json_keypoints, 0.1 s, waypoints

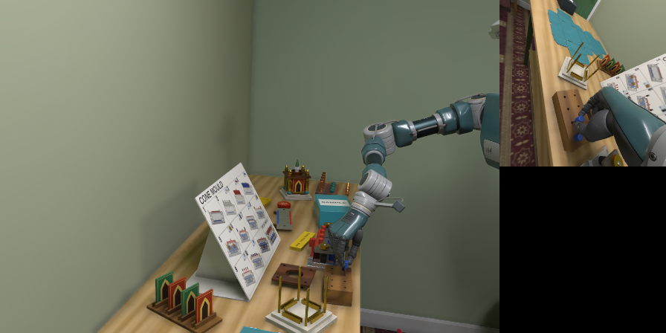R 564 166 83, 0 0 -100, 85 53 0, 2, tips 15 35 124, 16 59 125, 7 45 64, -10 41 58, -22 41 52. Base. Camera 878 1292 617, -4 -97 -24, -100 3 3
{"arm": {"points": [564.4, 166.3, 203.4, 554.9, 159.9, 83.4, 573.9, 171.8, 83.3], "thumb": [15.1, 34.5, 124.0], "index": [15.9, 59.4, 124.9], "middle": [6.8, 44.5, 64.2], "ring": [-10.4, 41.4, 57.6], "little": [-21.9, 41.4, 52.1]}, "base": [0.0, 0.0, 0.000]}

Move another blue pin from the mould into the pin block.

{"arm": {"points": [566.5, 166.3, 193.4, 557.9, 160.5, 73.4, 574.9, 171.1, 73.3], "thumb": [15.9, 40.2, 122.5], "index": [16.6, 54.1, 123.4], "middle": [6.8, 44.6, 64.2], "ring": [-10.6, 41.6, 57.5], "little": [-21.3, 40.5, 52.6]}, "base": [-0.1, 0.0, 0.000]}
